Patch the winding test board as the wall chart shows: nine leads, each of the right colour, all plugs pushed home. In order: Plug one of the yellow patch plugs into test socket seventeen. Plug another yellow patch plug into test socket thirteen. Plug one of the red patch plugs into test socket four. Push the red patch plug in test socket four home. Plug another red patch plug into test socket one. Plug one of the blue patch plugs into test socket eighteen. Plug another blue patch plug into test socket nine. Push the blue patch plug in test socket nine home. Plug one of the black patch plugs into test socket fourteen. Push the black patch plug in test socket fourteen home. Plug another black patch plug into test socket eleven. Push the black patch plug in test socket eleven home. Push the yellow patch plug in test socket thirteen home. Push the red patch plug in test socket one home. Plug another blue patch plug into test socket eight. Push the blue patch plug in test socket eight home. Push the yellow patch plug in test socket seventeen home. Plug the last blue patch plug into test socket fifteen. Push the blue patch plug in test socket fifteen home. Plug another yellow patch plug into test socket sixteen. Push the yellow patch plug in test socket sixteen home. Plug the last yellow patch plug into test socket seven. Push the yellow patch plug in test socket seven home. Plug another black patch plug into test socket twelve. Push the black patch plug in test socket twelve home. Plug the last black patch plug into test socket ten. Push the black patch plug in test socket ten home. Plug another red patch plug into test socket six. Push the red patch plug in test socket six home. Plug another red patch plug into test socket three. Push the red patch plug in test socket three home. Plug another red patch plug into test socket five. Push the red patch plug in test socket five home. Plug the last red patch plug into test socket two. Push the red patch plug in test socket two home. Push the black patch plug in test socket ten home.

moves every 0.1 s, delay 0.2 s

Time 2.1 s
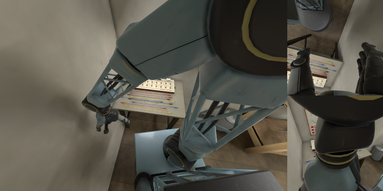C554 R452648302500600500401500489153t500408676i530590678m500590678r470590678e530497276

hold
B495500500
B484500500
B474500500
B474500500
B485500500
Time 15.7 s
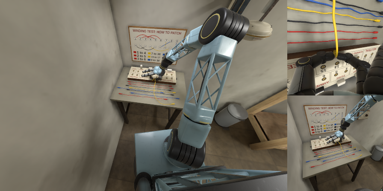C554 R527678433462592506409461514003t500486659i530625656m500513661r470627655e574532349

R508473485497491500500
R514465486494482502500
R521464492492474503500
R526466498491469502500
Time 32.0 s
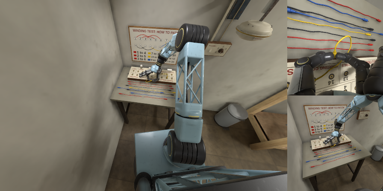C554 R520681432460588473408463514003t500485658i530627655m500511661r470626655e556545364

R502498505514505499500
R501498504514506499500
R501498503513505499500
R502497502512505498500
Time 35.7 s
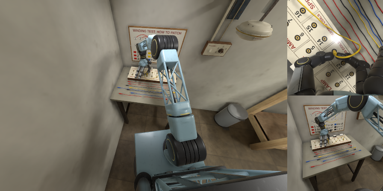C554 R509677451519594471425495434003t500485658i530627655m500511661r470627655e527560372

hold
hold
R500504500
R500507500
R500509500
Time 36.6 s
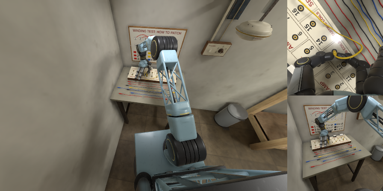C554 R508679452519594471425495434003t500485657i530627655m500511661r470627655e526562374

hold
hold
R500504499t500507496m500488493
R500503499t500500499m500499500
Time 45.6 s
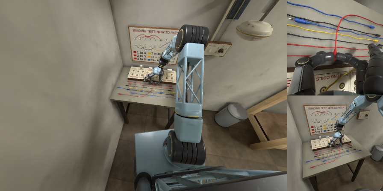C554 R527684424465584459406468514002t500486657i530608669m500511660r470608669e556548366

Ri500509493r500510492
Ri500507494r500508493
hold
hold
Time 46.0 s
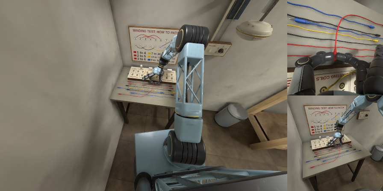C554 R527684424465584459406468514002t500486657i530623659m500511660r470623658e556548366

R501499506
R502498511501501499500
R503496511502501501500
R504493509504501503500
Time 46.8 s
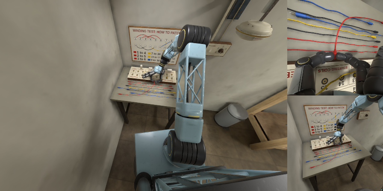C554 R528682429462585465408464514003t500485658i530627655m500512661r470626655e559546365

R502496505514505500500
R501498505514505499500
R502498503513505499500
R501498503513505499500
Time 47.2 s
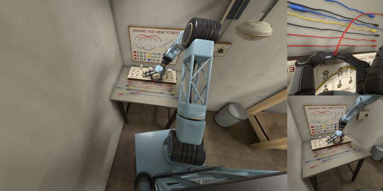C554 R529680432460590484409462514003t500486658i530627655m500512661r470626655e561537357

R501498502512505498500
R501497501510504498500
R501498501506502499500
R501498500
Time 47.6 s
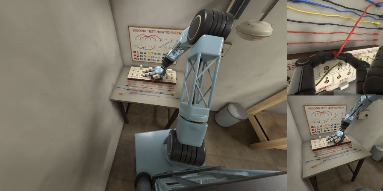C554 R530679433462592505409462514003t500485658i530627655m500512661r470626655e563531351

R501492495
R500484488499498500500
R496475486497488500500
R489470490496477501500e494496496
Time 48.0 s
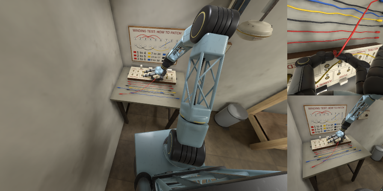C554 R530677432462592506409462514003t500486658i530627655m500511661r470626656e563527347

R483470495494467502500e493506508
R478470500493461503500e493516518
R476474507493457502500e490524527
R472476512494455501500e483530533
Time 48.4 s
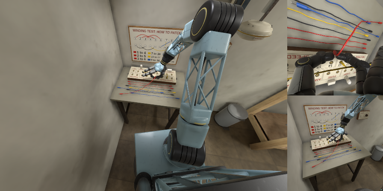C554 R525664428464592482411460478003t500486658i530627655m500511661r470607670e560529349

R468481520496453500500e475537537
R465486528498451500500e467544537
R461488532501450498500
R457488535504449496500
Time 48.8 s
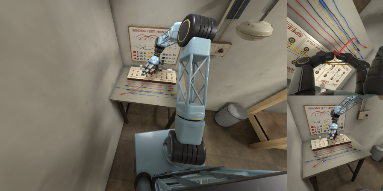C554 R518659436483590461432460438003t500485658i530627655m500511661r470580682e549545364

R456491541507451493500
R469501543510459489500r500515494
R486511539513474488500r500515494
R498521532517489489500r500514493
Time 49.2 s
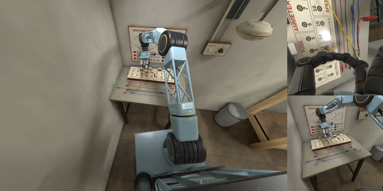C554 R506658456524593470486473405000t500489656i530627655m500506658r470591678e529561372

R503527523516497494500r500514492
R505523513512499498500r500514492
R503512505507500499500r500513491
R501504501503500500500r500513491
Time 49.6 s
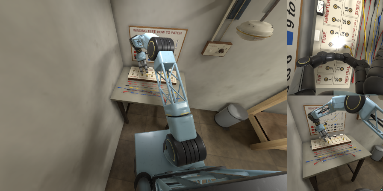C554 R506667467536593492494494400000t500489656i530627655m500506658r470608670e522562372

R500501500r500509492
R500500500r500510492
R499500500r500505496
R498500500r500505496
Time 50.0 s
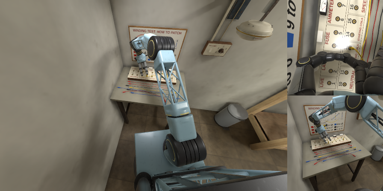C554 R506669468536593494494497400000t500489656i530627655m500506658r470619662e522561372

Rr500505496
hold
hold
hold
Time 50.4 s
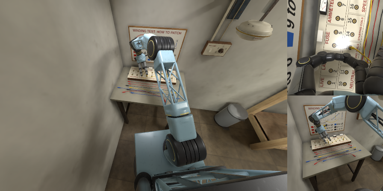C554 R506669468536593494494497400000t500489656i530627655m500506658r470625657e522561372

R500490497t500497502i500498502m500496497r500499501
R500479494t500493502m500510503
R501468488501505500500t500490502m500514503
R504465482500513501500t500490501m500515502
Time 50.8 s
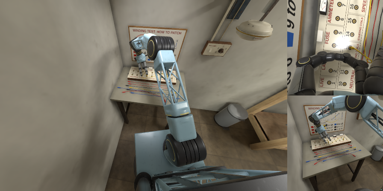C554 R506666467536593495494497400000t500487657i530626656m500506658r470626656e523558370

R509476475500526502500
R514490471500537503500m500504500
R516498469500543504500
R518498468501544504500
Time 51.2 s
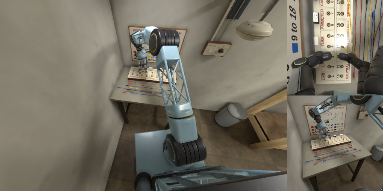C554 R509654456530594485459498409021t500477658i530625657m500521660r470625657e526549365

R518498468501544504500
R517498468501545504500t500501500m500499500e517474481
R518498469502545503500
R518497468503544502500
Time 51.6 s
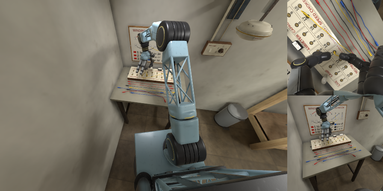C554 R515654444513596475416497446022t500476658i530625657m500521660r470625657e534538358

R518498468503544502500
R518498468503544501500
R518498469503544500500
R518497469504544500500
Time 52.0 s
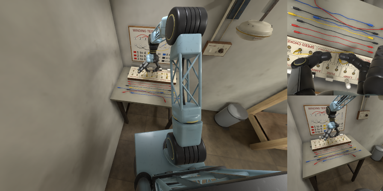C554 R523653429492597479402496519020t500477658i530625657m500521660r470625657e539525345

R518497468504543499500
R518497468503543498500
R518498468502543498500
R518498468502543497500
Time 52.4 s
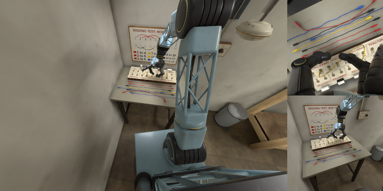C554 R529652417485598491428495570020t500477658i530625657m500520660r470625657e541513329

R517498469502542497500
R515498470501540497500
R516498472500538496500e490488471
R516498473500536496500
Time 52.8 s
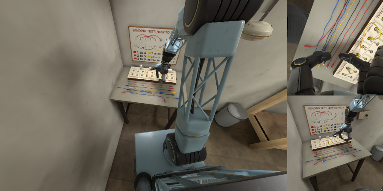C554 R538651402488599505493494600020t500477658i530625657m500520660r470625657e540505313

R514498473499535496500
R514498474499534497500
R513499476499534497500
R514499475498534496500
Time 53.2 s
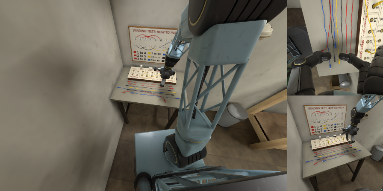C554 R544651392496600509540494592020t500477658i530625657m500520660r470625657e537501301

R514500475497534497500
R513508475497534497500
R513526476497533497500
R511543480497527498500
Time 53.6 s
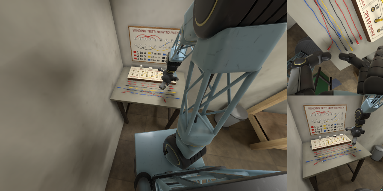C554 R550651381504600507580493560020t500477658i530625657m500520660r470625657e536499295

R506550488498516499500
R503545495499506499500
R501533498
R500521500
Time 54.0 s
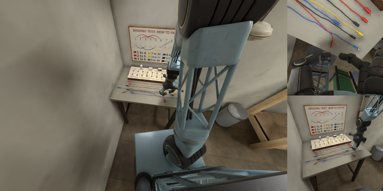C554 R554671373508600501595492530020t500477658i530625657m500520660r470625657e529505311

R500509500
hold
hold
hold
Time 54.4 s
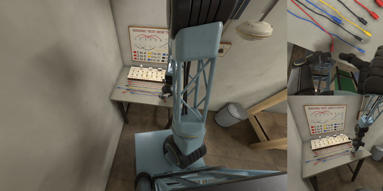C554 R554676373508600501595492530020t500477658i530625657m500520660r470625657e528508316

R499510499500498500500t500502500m500498500
R498521497500496500500t500501500m500497499r500499501
R498530496500495500500m500499500r500500501
R498532496501495500500t500501500m500498499
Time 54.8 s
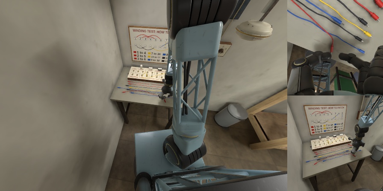C554 R554679373508600502594492532019t500478658i530625657m500520660r470625657e528510321

R499528497t500503499i500497502m500495498r500496503
R500521499500499501500t500501500i500500499m500499500r500499500
R500511499i500501499m500501501r500503497
Rt500498504r500505496
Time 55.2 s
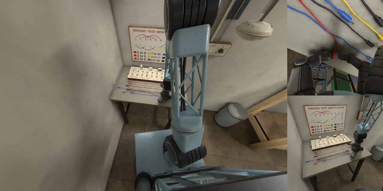C554 R553692372508600502592492537012t500481654i530623658m500516659r470619662e530515331

Rt500496505m500503502r500505495
Rt500496504m500501501
Rt500499503i500496503m500497500r500499500
R501506500t500503501i500493506m500490496r500494505
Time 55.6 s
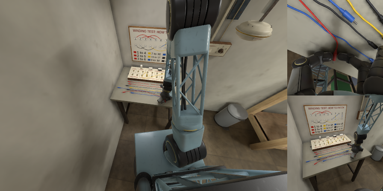C554 R553692372507600502592493537011t500481653i530625657m500516658r470623658e531515331

R501505500t500508499i500493506m500483492r500493505
Rt500510498i500492506m500482490r500492506
Rt500511498m500484492r500492506
Ri500492506m500484491r500492505
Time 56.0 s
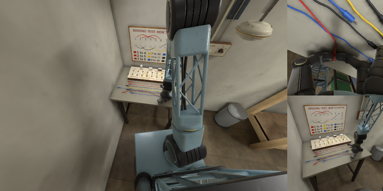C554 R553692372507600503593492537004t500483653i530622659m500510656r470617662e531515331

Rt500511497i500492506m500483491r500492505
Ri500492505r500492505
R501504500i500492505
R501495500i500492505r500492505
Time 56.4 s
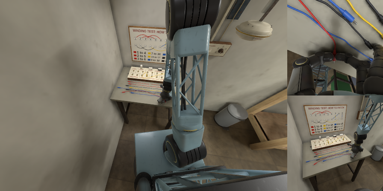C554 R553692372507600502592492537003t500484654i530613666m500510657r470611667e531515331

R501484500500497501500i500492505r500492505
R501470500499488503500t500513495i500492505m500480488r500492504
R500462501498478504500i500492504r500493504
R497467507499470505500i500492504r500494503
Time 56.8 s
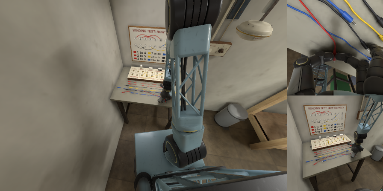C554 R553687371507600503591493541003t500484655i530605671m500510658r470603672e533511323

R492476513500466505500t500512493i500493504m500479486r500495503
R489486519503464504500
R486493521505464504500
R486496522505467505500
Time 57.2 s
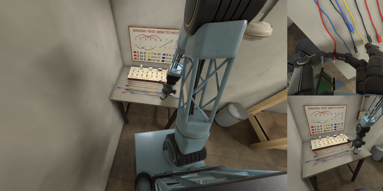C554 R550675375499600503563498577002t500485656i530596676m500510659r470597675e542505314

R487497521505469506500
R487497520504469507500
R487497520503468507500
R487497522503467508500
